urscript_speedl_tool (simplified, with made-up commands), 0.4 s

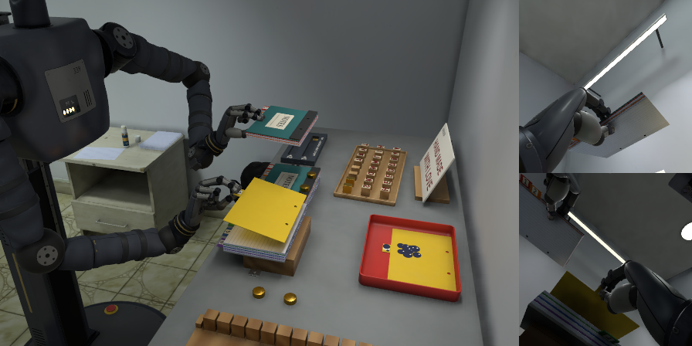R -63 529 946, 94 -21 -26, -17 -97 18, 0, tips 17 47 120, 23 56 124, 6 55 123, -10 43 56, -22 42 51. L -7 426 1155, 96 -13 -24, 12 99 -5, 8, tips 14 -30 124, 23 -53 125, 6 -53 125, -10 -43 56, -22 -42 51. Base. Camera 1433, -1 45 89, 100 2 0

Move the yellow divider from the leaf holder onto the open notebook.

right: speedl(in_tool([0.002, -0.013, -0.002, 0.00, 0.00, 0.00]), a=5)
right: rq_move(255)
right: set_thumb([0.000, 0.000, 0.000])
right: set_index([0.000, 0.000, 0.000])
right: set_middle([0.000, 0.000, 0.000])
right: set_ring([0.000, 0.000, 0.000])
right: set_little([0.000, 0.000, 0.000])
left: speedl(in_tool([0.000, 0.000, 0.000, 0.00, 0.00, 0.00]), a=5)
left: rq_move(255)
left: set_thumb([0.000, 0.000, 0.000])
left: set_index([0.000, 0.000, 0.000])
left: set_middle([0.000, -0.001, 0.003])
left: set_ring([0.000, 0.000, 0.000])
left: set_little([0.000, 0.000, 0.000])
set_base([0.000, 0.000, 0.000])
